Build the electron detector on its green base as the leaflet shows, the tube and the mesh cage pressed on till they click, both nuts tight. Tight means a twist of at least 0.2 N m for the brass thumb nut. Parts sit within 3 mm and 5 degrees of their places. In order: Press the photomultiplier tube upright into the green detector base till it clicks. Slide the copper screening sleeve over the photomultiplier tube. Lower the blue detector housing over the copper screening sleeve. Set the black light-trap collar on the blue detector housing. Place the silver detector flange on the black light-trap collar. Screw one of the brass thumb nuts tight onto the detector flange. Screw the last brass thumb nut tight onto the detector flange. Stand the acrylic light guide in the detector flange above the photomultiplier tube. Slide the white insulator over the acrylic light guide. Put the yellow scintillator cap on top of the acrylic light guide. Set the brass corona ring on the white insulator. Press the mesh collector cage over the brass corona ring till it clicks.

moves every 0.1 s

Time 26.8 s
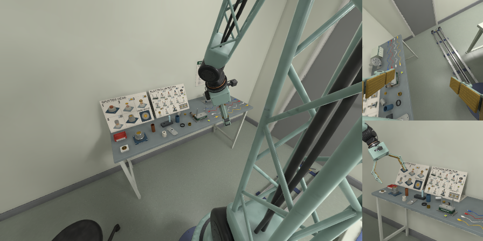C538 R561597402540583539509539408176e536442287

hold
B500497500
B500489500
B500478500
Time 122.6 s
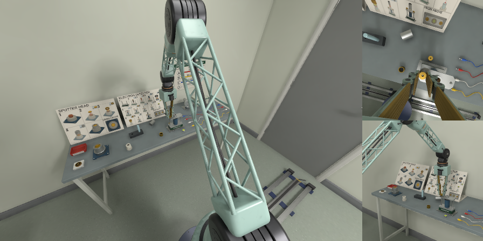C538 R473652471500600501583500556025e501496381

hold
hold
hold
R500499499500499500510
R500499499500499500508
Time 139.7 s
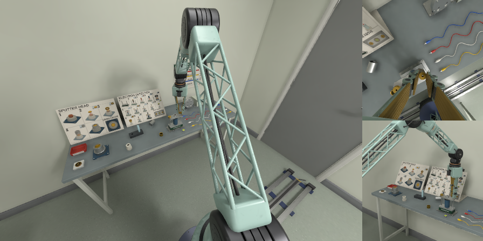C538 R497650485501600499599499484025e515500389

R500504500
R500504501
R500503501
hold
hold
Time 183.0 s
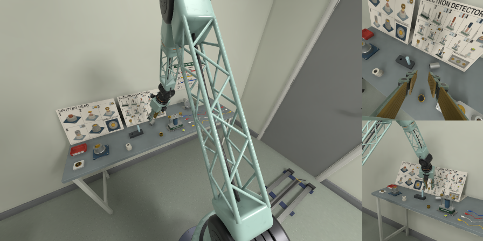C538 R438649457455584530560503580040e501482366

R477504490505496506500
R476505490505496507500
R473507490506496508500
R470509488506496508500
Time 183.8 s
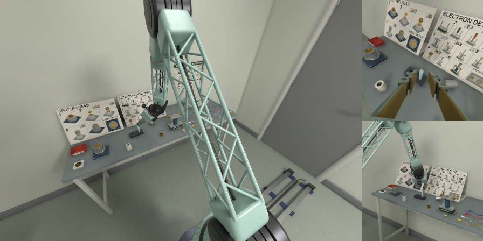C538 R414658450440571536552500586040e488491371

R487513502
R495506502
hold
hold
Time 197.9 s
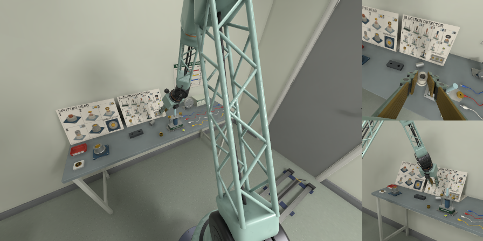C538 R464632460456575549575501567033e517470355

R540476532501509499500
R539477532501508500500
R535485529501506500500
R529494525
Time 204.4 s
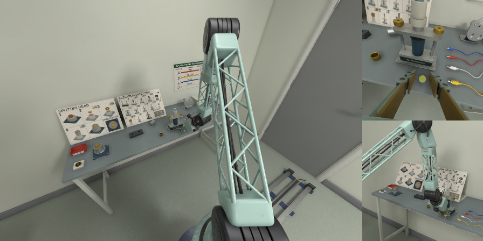C538 R505686463463575555583500556047e536506395

R500500500500500500460
R501500500500500500460
R500500500500500500470
hold
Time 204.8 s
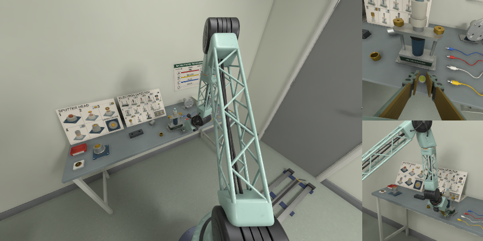C538 R505686463463575555583500556024e536506395

hold
hold
R500491500
R500481500
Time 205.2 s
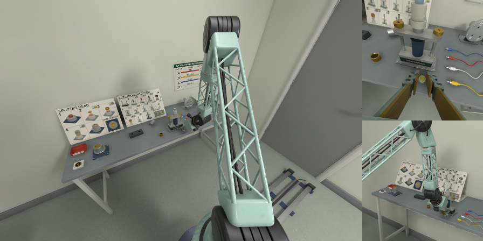C538 R505684463463575555583500556024e536505394

R500468500
R498459501
R496452502
R495449503
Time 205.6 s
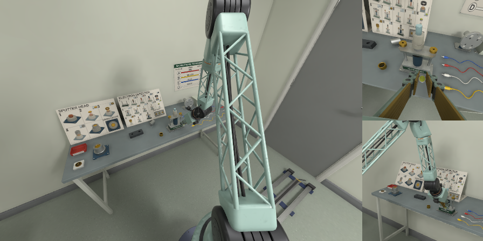C538 R504666464463575555583499556024e536492383

R493449506
R491449508
R487450510500499500500
R484451511
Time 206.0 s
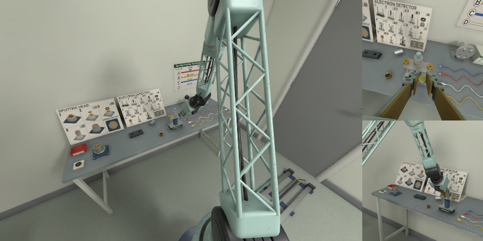C538 R499645467463576554582499557024e534478368

R480453515
R478457517
R476464517
R478472517
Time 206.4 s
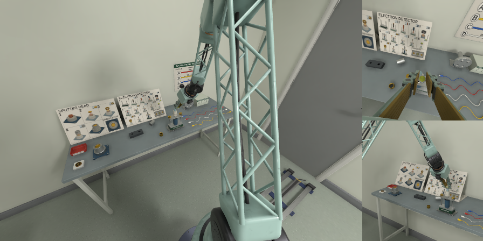C538 R490628474464576554582499557024e529470358

R482487513
R487500510
R493509506
R497513502
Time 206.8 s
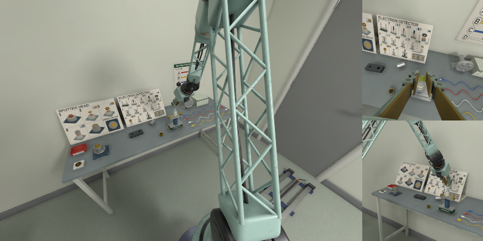C538 R486629477463576554582499557024e526471359

R500509500
R500503500
hold
hold
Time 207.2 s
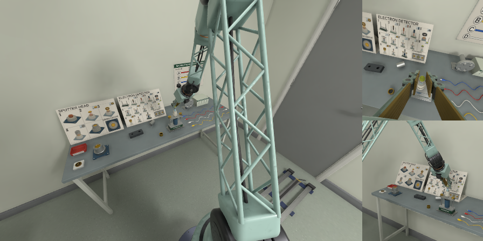C538 R486630477463575554582500557024e526472360

R500501500
R500502500
R500504500500499500500
R500505500
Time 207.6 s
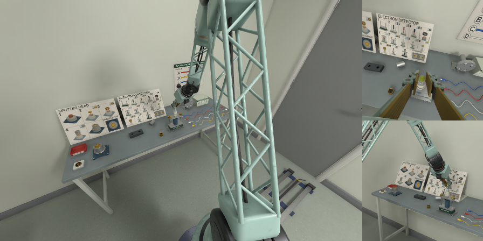C538 R486631477463575554582499557024e526473361

R500506500
R500506500
R500506500
R500505500
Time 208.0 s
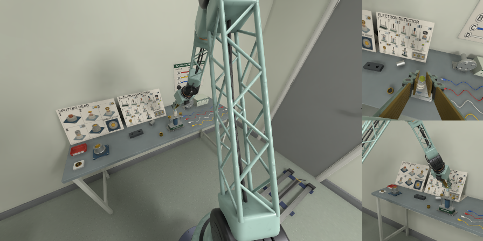C538 R486634477462575554582500558024e526474363

R500505500
R500504500
hold
hold
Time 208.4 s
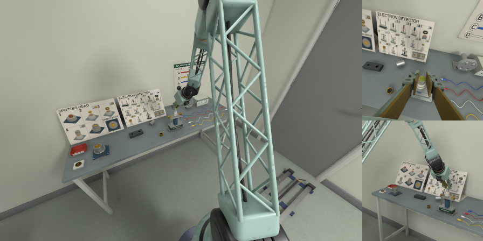C538 R486634477462575554582500558024e526475364

R500500500
hold
hold
hold
R500500500500500500510
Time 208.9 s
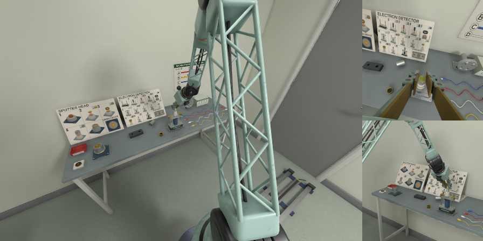C538 R486634477462575554582500558024e526475364

R500500500500500500509
hold
hold
hold
hold
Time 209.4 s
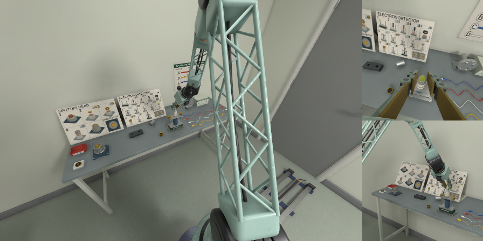C538 R486634477462575554582500558033e526475364

R504493495
R507486488
R507485478
R502493472499499500522
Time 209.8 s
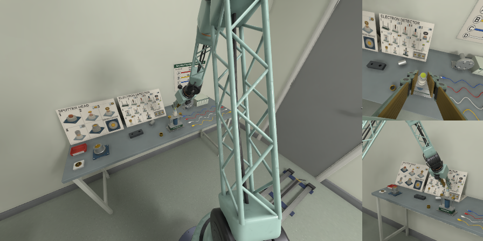C538 R488630471462575554582499557033e528471358

R492509466499497500500
R484522461499495500500
R477534461499493500500
R475538462499492501500
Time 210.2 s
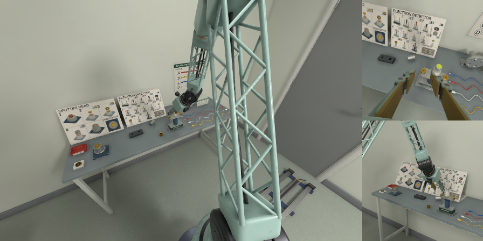C538 R481639456459575551577499563055e525470357

R474541465499492501500
R473544468499492501500
R471546473499492500500
R472547480499492500500
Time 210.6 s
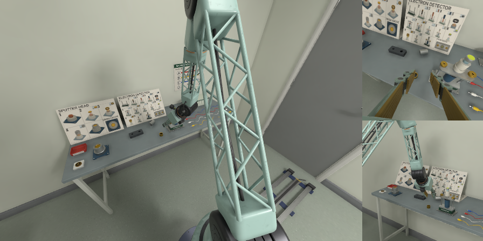C538 R469657443454575547571499571055e517479368

R473546490499493501500
R477543498499494501500
R482533504
R489521506
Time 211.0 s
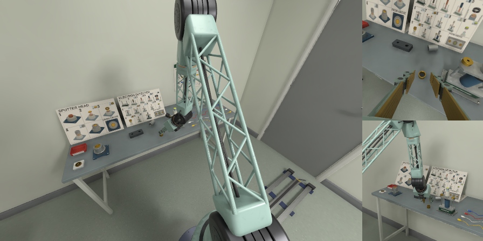C538 R461673443450575543566500575055e509493381

R496508503
R499502501
hold
hold
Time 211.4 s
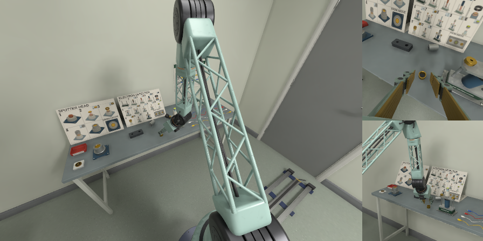C538 R460675443450575543566500575055e508495383

R497507503
R493513506
R489521510
R488522510
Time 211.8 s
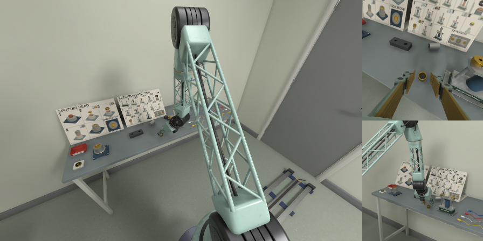C538 R457681446450575543566501575055e506500386

R490519509501500500500
R494514506
R498506502
hold
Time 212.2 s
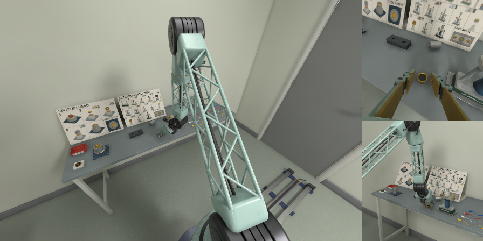C538 R454686448450575543566500576055e503506390

hold
R500500500500500500460
R500500500500500500460
R500500500500500500460
